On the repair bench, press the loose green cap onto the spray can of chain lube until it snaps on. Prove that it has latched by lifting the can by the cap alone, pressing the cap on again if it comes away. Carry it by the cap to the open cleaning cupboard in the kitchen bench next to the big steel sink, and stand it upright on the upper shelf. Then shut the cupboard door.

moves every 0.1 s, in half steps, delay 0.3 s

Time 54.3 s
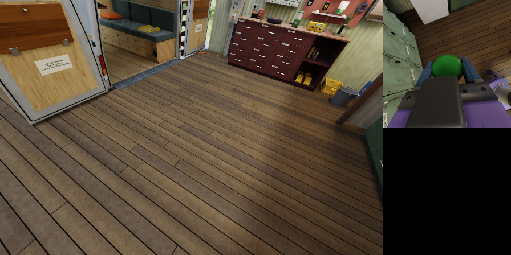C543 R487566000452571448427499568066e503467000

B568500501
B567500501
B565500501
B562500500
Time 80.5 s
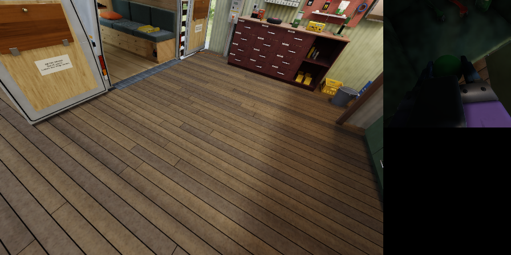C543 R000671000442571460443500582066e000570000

R483506486500498500500
R487504487
R490504491
R495502497
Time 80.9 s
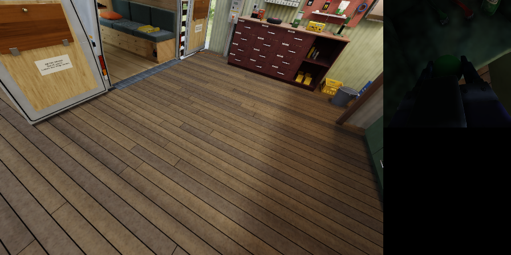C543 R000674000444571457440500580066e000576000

R498498498
R500494498
hold
hold
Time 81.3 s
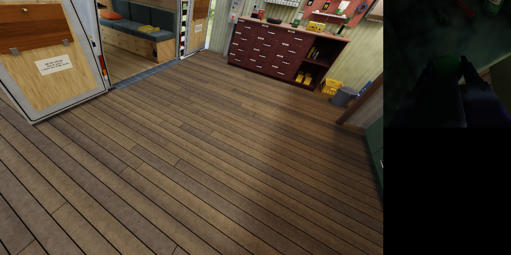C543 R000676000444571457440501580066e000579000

hold
hold
R500492498
hold
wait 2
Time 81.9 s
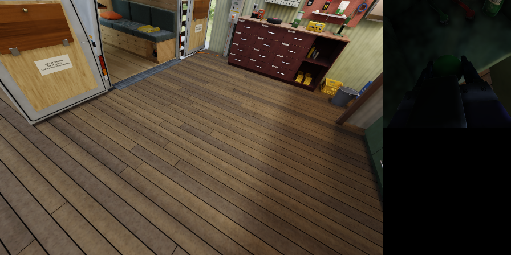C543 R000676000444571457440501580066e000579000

R502496500
R502500500
R504504501
R504504501
R502504502
R502504502
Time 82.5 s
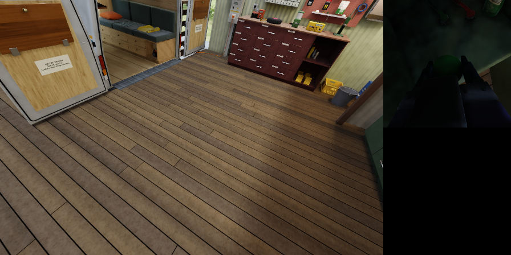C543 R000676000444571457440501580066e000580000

R502506502
R502494500
hold
hold
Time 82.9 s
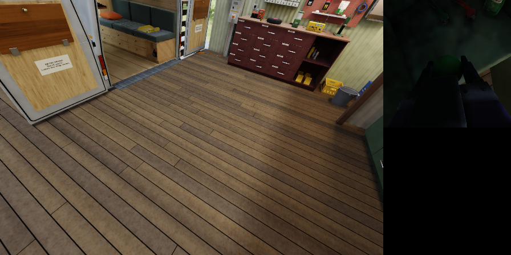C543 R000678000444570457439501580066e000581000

hold
hold
hold
R502496502
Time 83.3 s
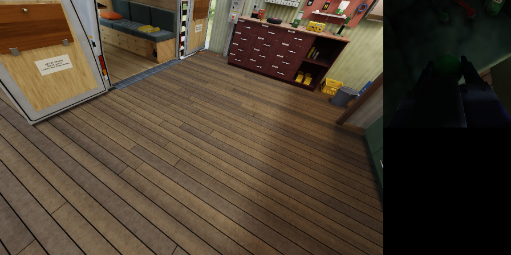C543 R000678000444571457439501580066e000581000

R502498502
hold
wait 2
R502494500500500500500
hold
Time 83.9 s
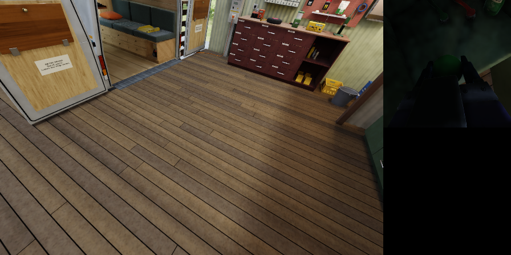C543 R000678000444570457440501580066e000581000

hold
hold
R502496500500500500524
hold
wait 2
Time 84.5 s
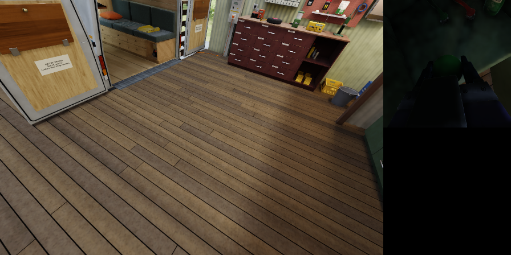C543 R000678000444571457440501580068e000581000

hold
hold
R507496504
R523492516
R541486528502500502500
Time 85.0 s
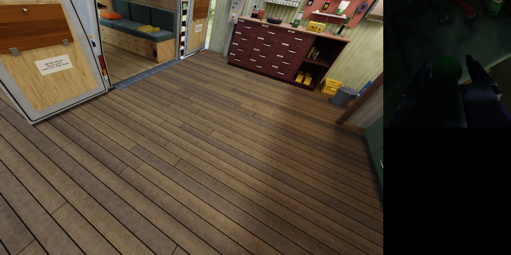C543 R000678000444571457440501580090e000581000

R556482542
R565482548
R566484550
R562484545
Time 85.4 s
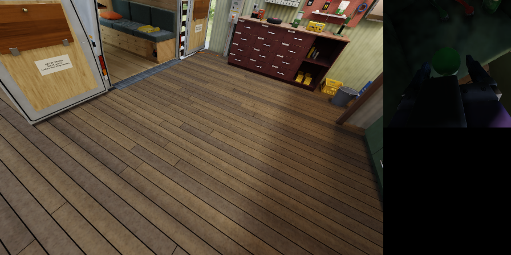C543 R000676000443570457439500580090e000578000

R552486541
R540488530
R523494516
R509498504
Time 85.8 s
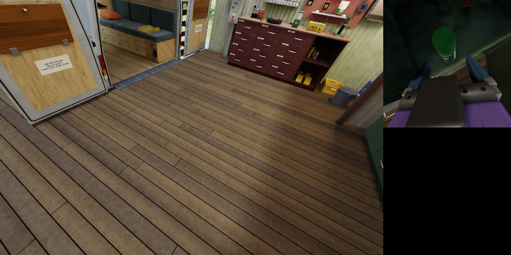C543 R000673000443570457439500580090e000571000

hold
hold
hold
hold
R502498500
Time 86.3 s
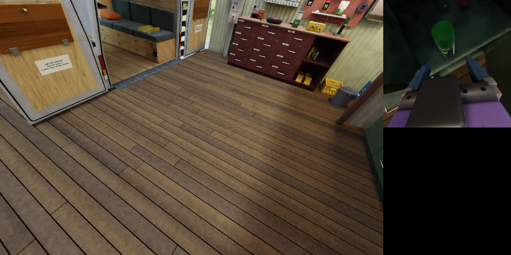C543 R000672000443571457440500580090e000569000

hold
R502498502
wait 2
R519478525504510493460
R535458551507522485460
R542446565508530481460
R542446569508532481460
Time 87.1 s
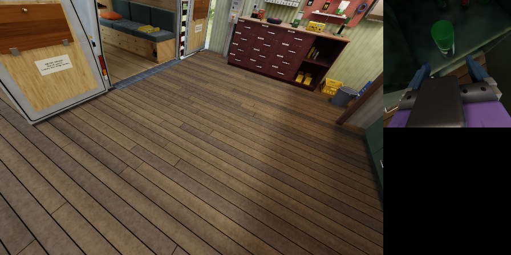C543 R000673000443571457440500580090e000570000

R541444573511532480460
R538444574511532480460
R532442573509534479460
R528444576509532479460
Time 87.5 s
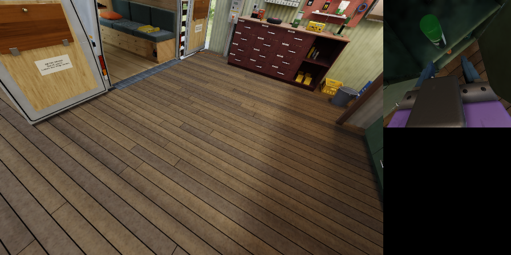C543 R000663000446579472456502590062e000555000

R520440583507524487465
R512436589503518495500
R504430591500514500500
R497432596502510500500
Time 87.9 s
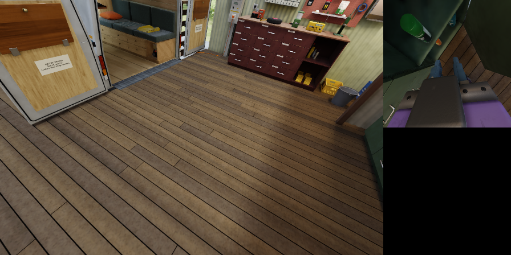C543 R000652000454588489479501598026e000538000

R488434596502510500500
R482434594502510500500
R484436597502510500500
R484436597500510500500
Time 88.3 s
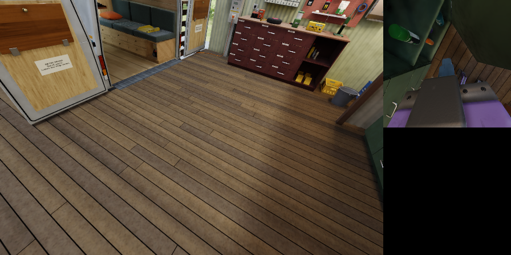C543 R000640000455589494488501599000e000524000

R482438596500510502500
R480442596502510502500
R478444597502510500500
R471450598502510500500
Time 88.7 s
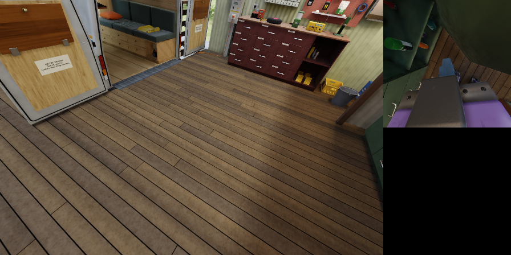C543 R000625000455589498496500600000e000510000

R465460601500510502500
R460470602500512502500
R456484601502512500500
R451500597502510500500
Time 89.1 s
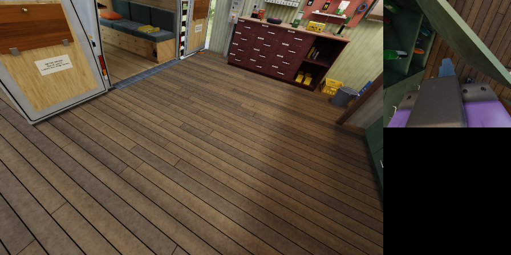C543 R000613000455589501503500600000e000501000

R451522589502510502500
R458542576502510502500
R479564536
R504574493
